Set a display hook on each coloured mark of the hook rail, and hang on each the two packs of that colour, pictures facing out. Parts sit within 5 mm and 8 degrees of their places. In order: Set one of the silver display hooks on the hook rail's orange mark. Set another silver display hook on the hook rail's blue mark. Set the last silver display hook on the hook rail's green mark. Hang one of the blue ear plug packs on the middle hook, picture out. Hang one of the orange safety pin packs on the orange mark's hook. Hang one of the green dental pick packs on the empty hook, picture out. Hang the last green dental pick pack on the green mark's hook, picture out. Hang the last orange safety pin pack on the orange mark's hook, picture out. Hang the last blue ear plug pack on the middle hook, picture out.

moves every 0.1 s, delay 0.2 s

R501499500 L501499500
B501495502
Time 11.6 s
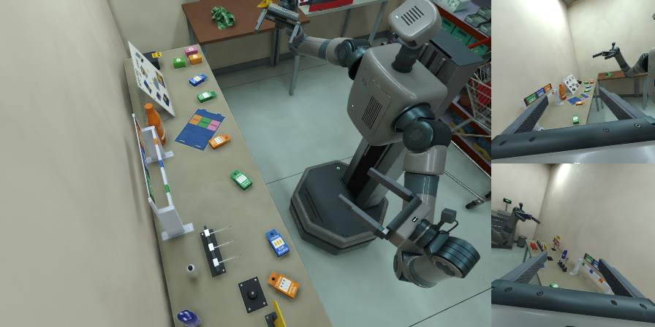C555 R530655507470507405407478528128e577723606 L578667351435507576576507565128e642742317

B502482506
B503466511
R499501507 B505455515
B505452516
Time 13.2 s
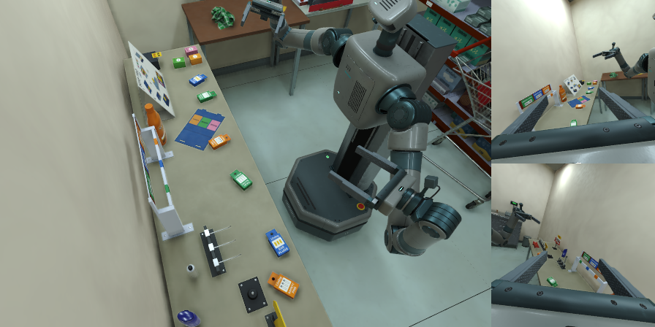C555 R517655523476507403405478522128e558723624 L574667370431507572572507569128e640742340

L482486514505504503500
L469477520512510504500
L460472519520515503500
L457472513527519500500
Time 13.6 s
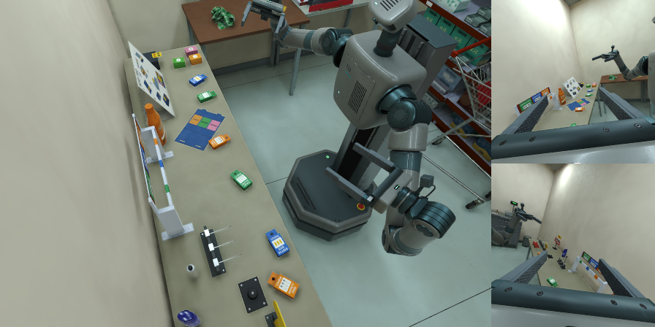C555 R517655523475507403405478522128e558723624 L569663373434501575575505566128e635742340

L458474504531520498500
L461477493534519497500e447515530
L462480483535517497500e452518535
L462485472537513497500e458521539
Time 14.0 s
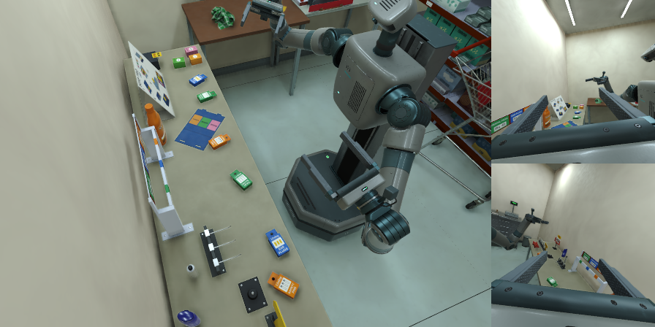C555 R517655523475507403405478522128e558723624 L555654376452475584588485545128e617745347

L463489464538509498500
L463495456539505500500
L466499453538501501500
L476502464527499501500e490518528
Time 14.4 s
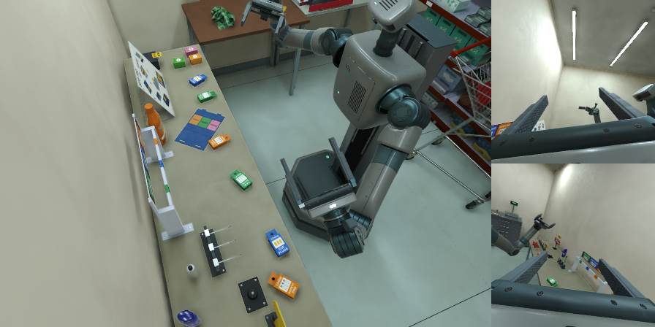C555 R517655523475507403405478522128e558723624 L542650365462441572592468522128e604752360

L489501479515499501500e509509505
Le523502486
Le529498479
L497502492505498500460e523501487
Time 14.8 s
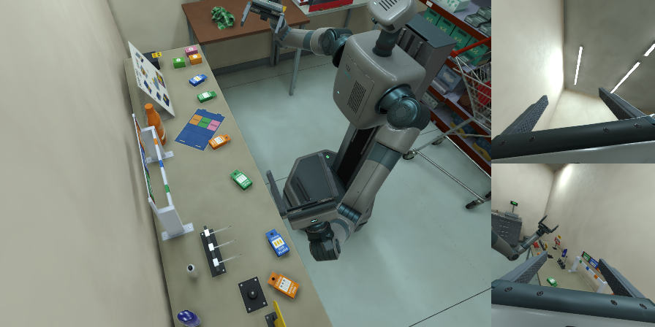C555 R517655523476507403405478522128e558723624 L535650356463425556592465514128e604756365

L486507474517496501460e505511511
L476515457528493501460e487520536
L470523446536491502460
L470529444538489501460
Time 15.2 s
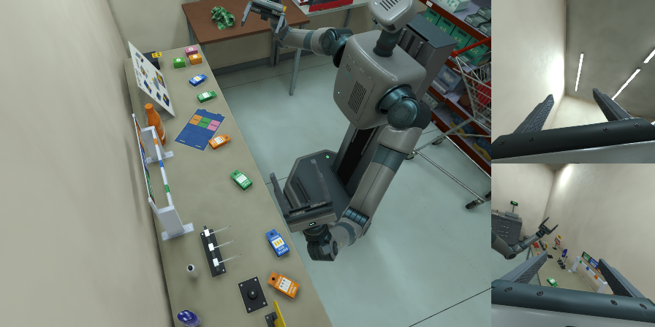C555 R517655523475507403405478522128e558723624 L531652349462418542592463512088e607759366

L471535446539489501460
L473542451539489499481
L473548457540489499500
L474553464539488497500
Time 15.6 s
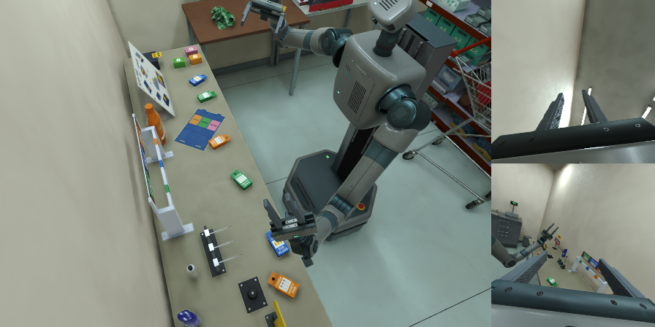C555 R517655523475507403405478522128e558723624 L521663331460408498591460506036e598766387

L474556473536486493500
L476556481530483488500
L479553489522479481500
L483546494514478474500
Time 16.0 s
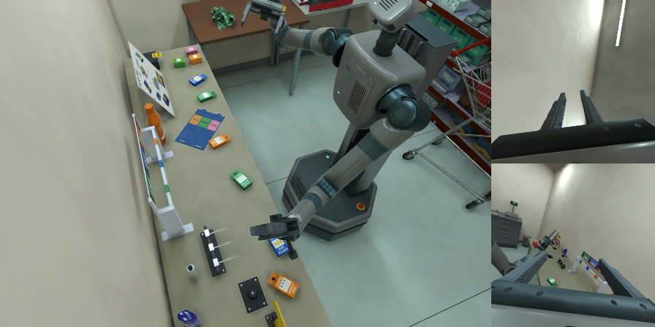C555 R517655523475507403405478522128e558723624 L511682321458421456588452502036e588768412

L485540498508479470500
L488534500504482469500
L490528501502485472500
L491525502501489474500
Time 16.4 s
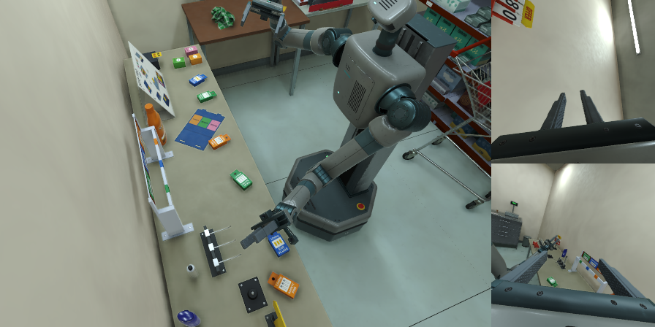C555 R517655523476507403405478522128e558723624 L505696320449443435566426514036e588768424

L491524504501491474500
L490527505501492472500
L489531507501493468500
L488534510501496464500
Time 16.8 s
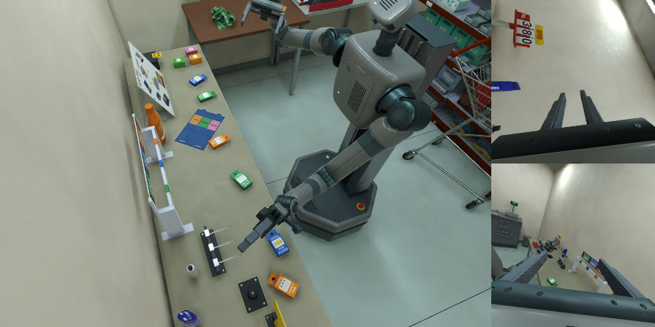C555 R517655523476507403405478522128e558723624 L502705321443461428537409520036e596773419

L487537512500498461500
L486539514499502460500
L486540516497505460500e515493450
L487539517496508461500e511489451
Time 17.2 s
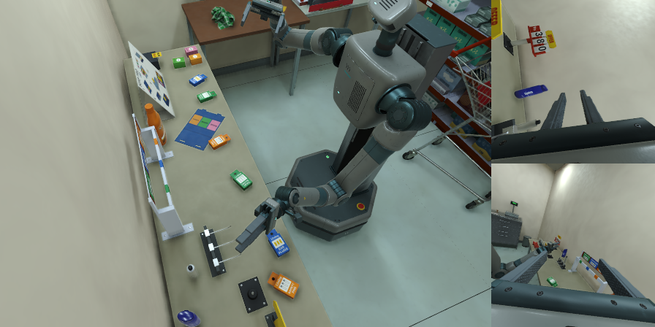C555 R517655523476507403405478522128e558723624 L497717325434487426495402521036e606774401

L487536518494511462500e509486452
L488534518492513463500
L489532517490515464500
L490530517488517466500
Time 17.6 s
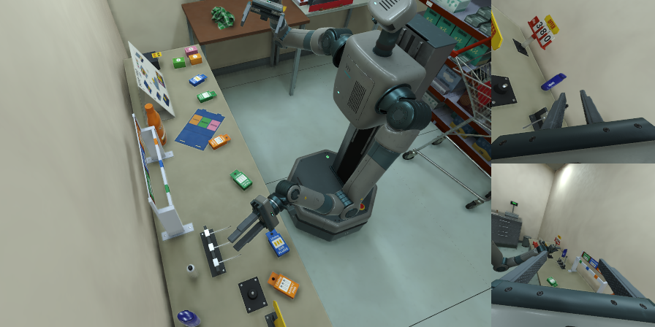C555 R517655523476507403405478522128e558723624 L492730331427514433456415530036e609771385

L491527515486519468500
L492525515485520469500
L493523513483521470500
L493523513482522472500
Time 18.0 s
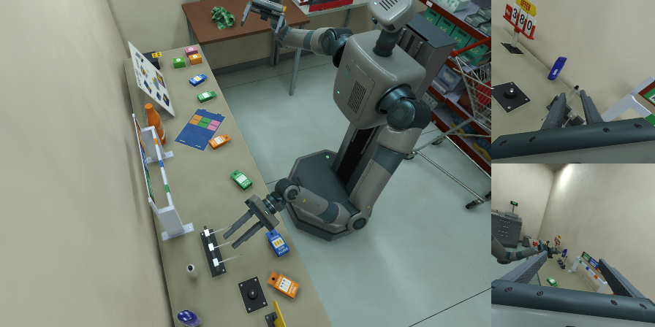C555 R517655523475507403405478522128e558723624 L489740337424533444437444553036e612763369

L493523512482524474500e504471463
L493522511482526476500
L493522510484527478500
L494520508487526482500
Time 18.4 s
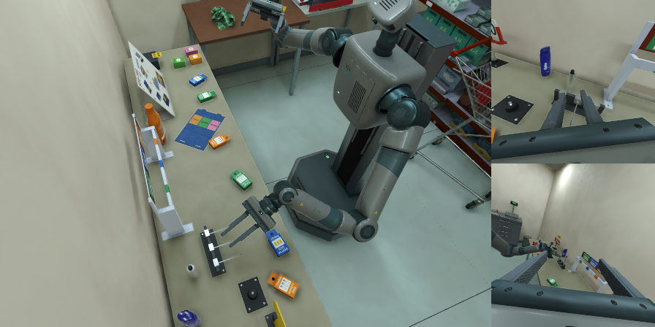C555 R517655523475507403405478522128e558723624 L486748341423546456442478578036e613753356

L496516505491522486500
L498511503495516491500
L499505501498509495500
L500501501
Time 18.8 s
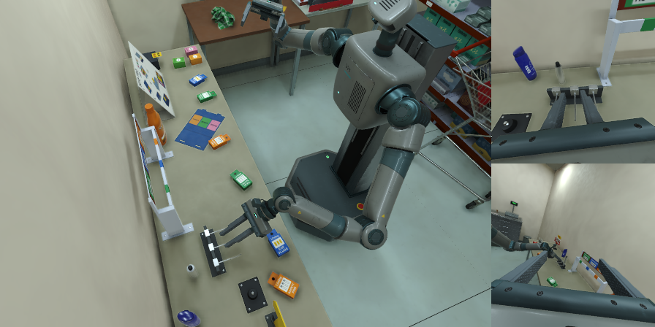C555 R517655523475507403405478522128e558723624 L484754343423556469462499593036e615744347

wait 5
L502499500
hold
hold
hold
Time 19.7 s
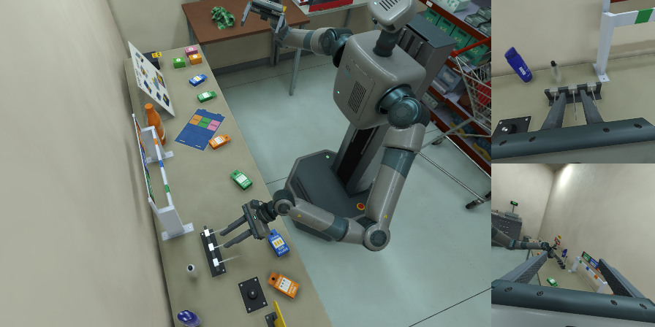C555 R517655523476507403405478522128e558723624 L484754343423557472466500594036e615742346

L496508498499500500500
L492518497
L488526495e493511512
L487527495
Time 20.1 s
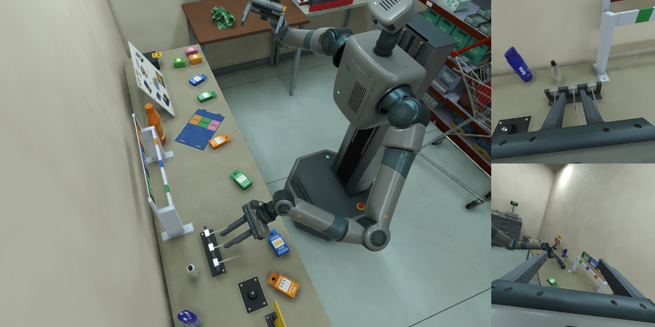C555 R517655523475507403405478522128e558723624 L482757343423557472466500594036e614743346

L490522495
L493516497
L497508498
L499503499
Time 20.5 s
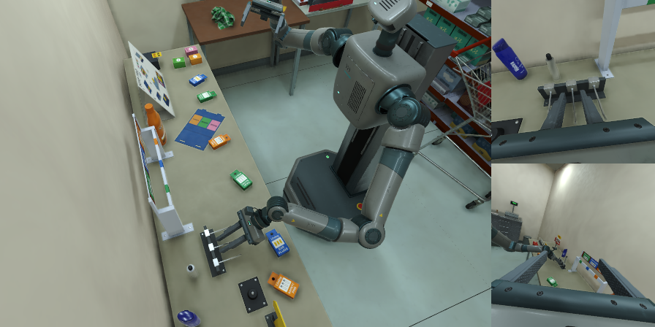C555 R517655523475507403405478522128e558723624 L478765342423557472466500594036e613746350

hold
L500499500500500500464
hold
L501499500
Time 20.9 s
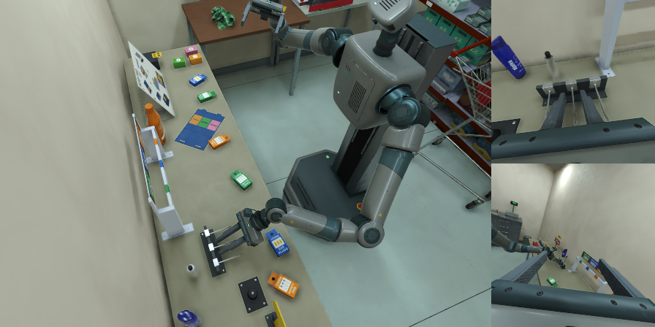C555 R517655523476507403405478522128e558723624 L478766341423557471466501594035e612746350

hold
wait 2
L501488500
L501476500
L499463504
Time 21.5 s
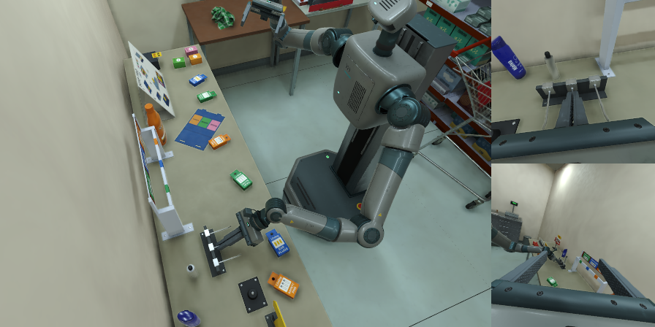C555 R517655523475507403405478522128e558723624 L478766341423557471466501594003e612746350

L496459510
L489458523e473491505
L481459536e463493514
L476461546e455494521
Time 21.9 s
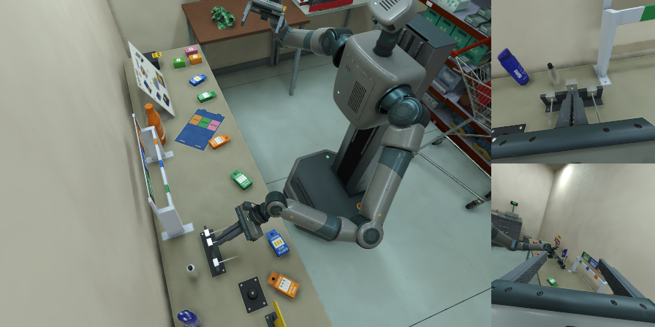C555 R517655523475507403405478522128e558723624 L476753344423557471466500594003e608742348

L473464551e452493525
L472468554e451492528
L471470555e451491531
L471472555e452489533
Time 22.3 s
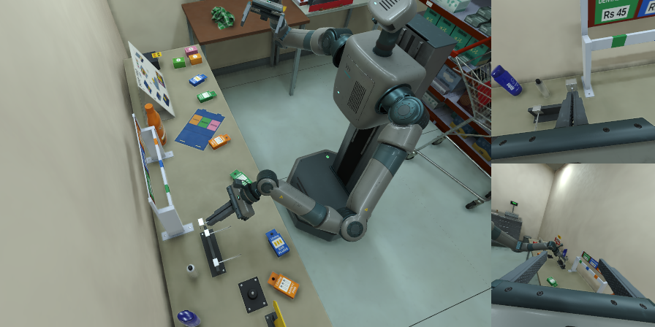C555 R517655523475507403405478522128e558723624 L467741361423557471465501594003e592740356

L471473555e453488536
L470474556e454486538
L470475556e455484539
L470476556e457482541
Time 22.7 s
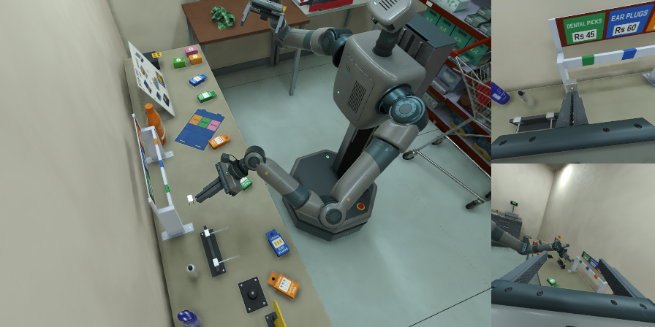C555 R517655523475507403405478522128e558723624 L457732380423557471465501594003e576736368

L470477556e459481543
L469478556e461479545
L468480556
L467480557
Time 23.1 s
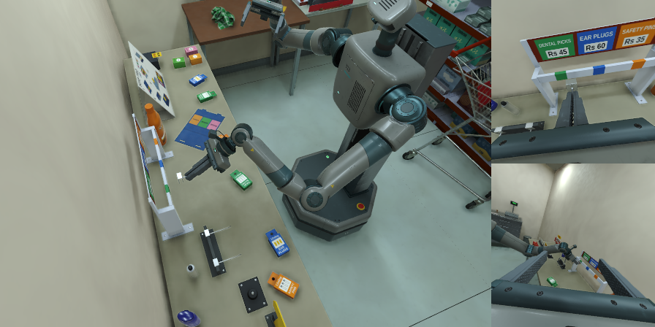C555 R517655523475507403405478522128e558723624 L446725399423557471465501594003e562729382

L467482556
L467483556501501500500
L466486555
L465490553
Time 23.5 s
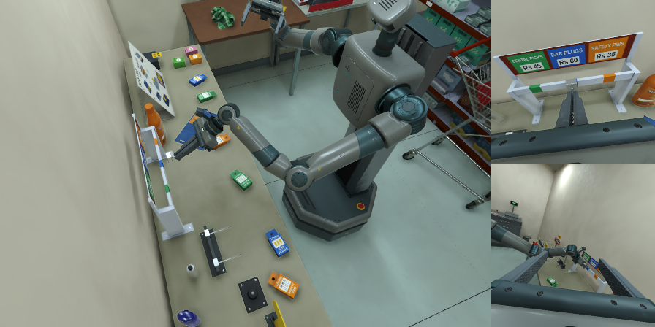C555 R517655523475507403405478522128e558723624 L434719418423557471465501594003e551720398

L466495549
L471501536
L478506522
L488506509
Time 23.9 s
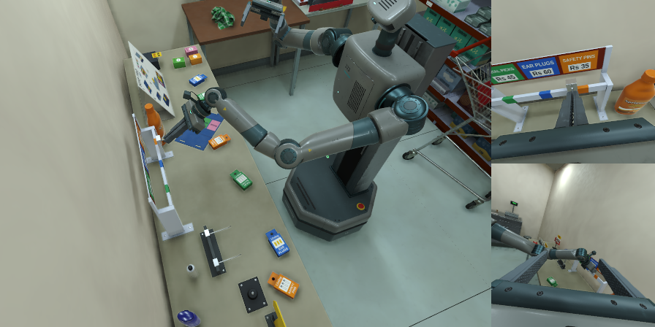C555 R517655523475507403405478522128e558722624 L422717435423558472466500594003e543709415

L495504503
hold
hold
L502499499
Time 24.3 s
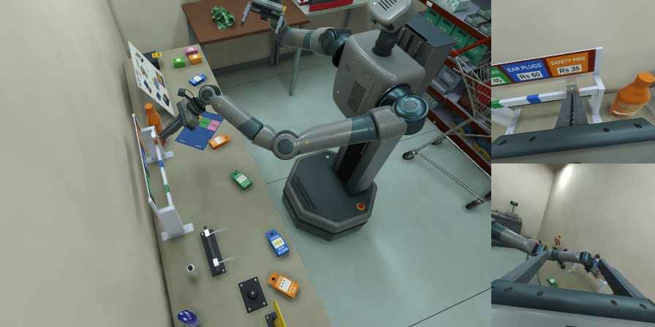C555 R517655523476507403405478522128e558722624 L419719438423557472466500594003e542708418

hold
L502500498
L501502498499499500500
L501505498
L501507499
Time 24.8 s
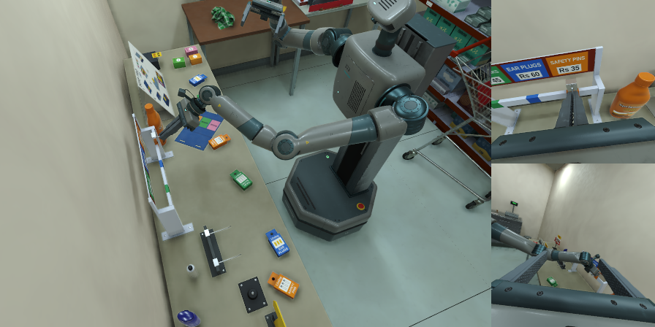C555 R517655523476507403405478522128e558722624 L419720437423557472466500594003e542708418

L501510499
L501512499
L501513499
L502513499
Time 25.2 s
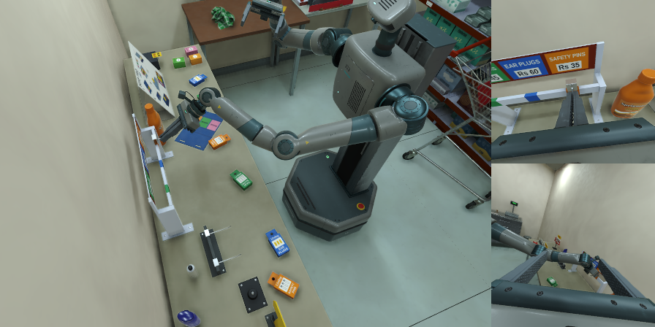C555 R517655523476507403405478522128e558722624 L419724437423557471465501594003e543709419

L502512499
L502510499
L501506500
hold
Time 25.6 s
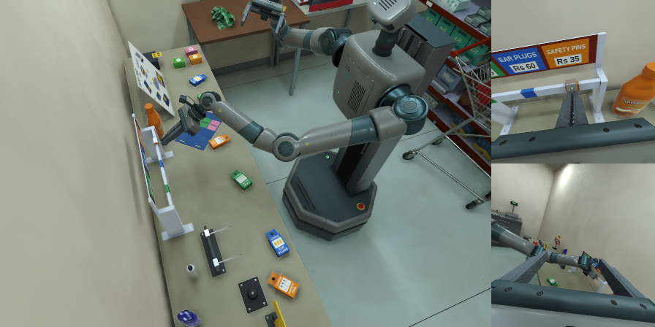C555 R517655523476507403405478522128e558722624 L419728437423557471465501594003e544712419

hold
hold
L502500499500500500527
hold
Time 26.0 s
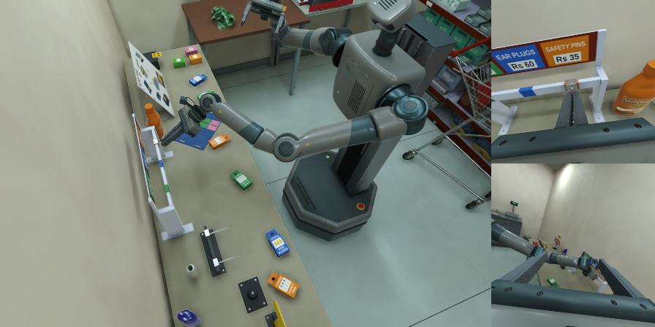C555 R517655523476507403405478522128e558722624 L419729437423557471465501594003e544712419

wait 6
L502498499
hold
hold
hold
L506488501e500499502
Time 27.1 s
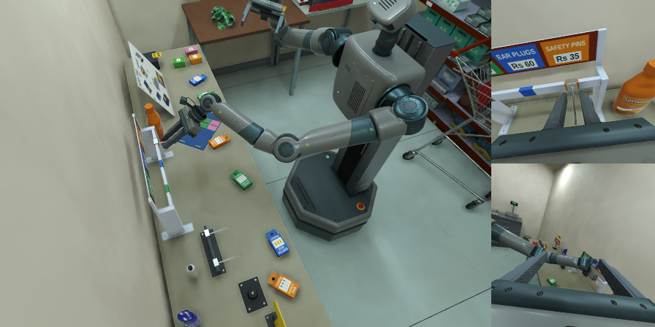C555 R517655523476507403405478522128e558722624 L419729437423557471465501594030e544713419

L513478501e500500498
L524472493501500500500
L534475480
L541486465501500498500
L544496454501500497506
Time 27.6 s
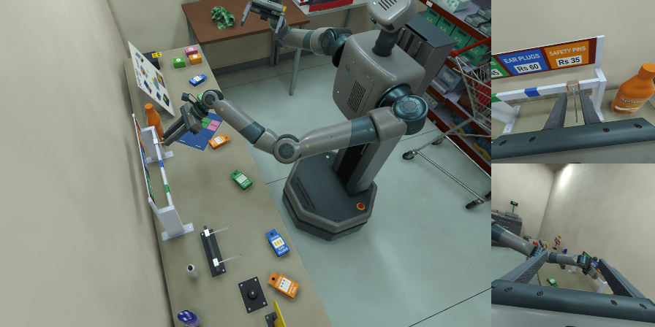C555 R517655523476507403405478522128e558722624 L424723436423557471465501594030e545715414

L545505447501500496500
L545511444502500495500e525524452
L544514443502500494500e527523454
L542516443502500494500
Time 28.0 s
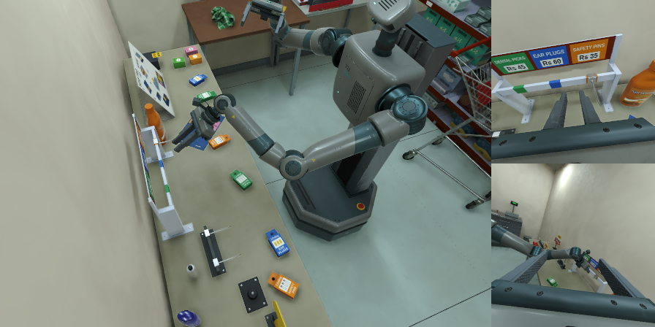C555 R517655523476507403405478522128e558723624 L438721422425560472466500594030e552723397

L541519443502500494500
L541520442502499494500
L540522442502499494500e534517459
L539523443502500494500e535516462
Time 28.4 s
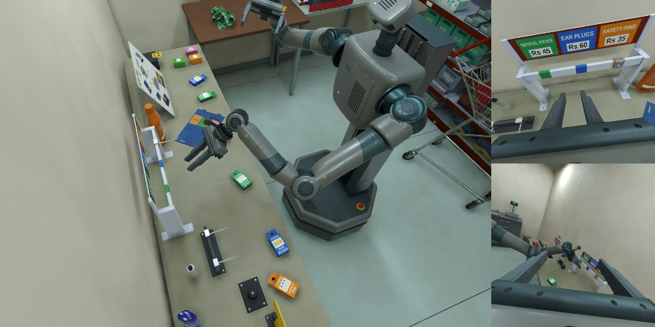C555 R517655523476507403405478522128e558723624 L451727403429565474466500594036e562730381

L538524444503500494500
L537525444502500494500
L536527444502500495500
L534529444502500495500e541511468
